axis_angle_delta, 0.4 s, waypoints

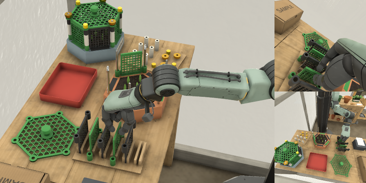R 594 -205 115, 4 -4 -100, 68 -73 5, 3, tips 20 40 148, 21 71 149, 8 52 89, -14 48 79. Camera 939 583 1038, -35 -66 -67, -90 44 3

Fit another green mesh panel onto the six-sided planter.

position: 0.0 0.0 -1.0; rotation: -0.46 -0.89 -0.01 0.1; gripper: 0.3; thumb: 0.0 0.0 0.1; index: -0.1 0.1 0.1; middle: -0.1 0.0 0.1; ring: 0.0 0.0 0.1
